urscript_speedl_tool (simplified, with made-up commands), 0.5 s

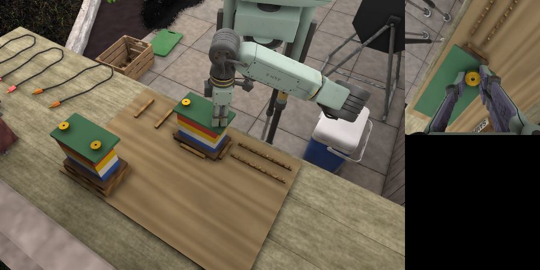R 52 648 564, -1 100 0, 5 0 -100, 25. Base. Camera 824, 0 80 61, 100 0 0

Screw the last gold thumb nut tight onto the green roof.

speedl(in_tool([0.000, -0.001, 0.000, 0.01, 0.00, 0.02]), a=5)
rq_move(170)
set_base([0.000, 0.000, 0.000])
